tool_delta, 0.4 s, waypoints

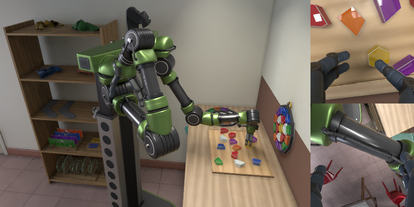R -116 408 841, 0 100 0, 87 0 -50, 126, tips 0 -75 146, 12 74 147, -12 74 147. L 588 979 1326, 1 100 0, 40 0 92, 44, tips 0 31 145, 12 -30 146, -12 -30 147. Base. Camera 1855, -1 46 89, 100 2 0

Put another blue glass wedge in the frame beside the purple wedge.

R499500500500500500500 L440375511501501499501t500500500i500500500m500500500
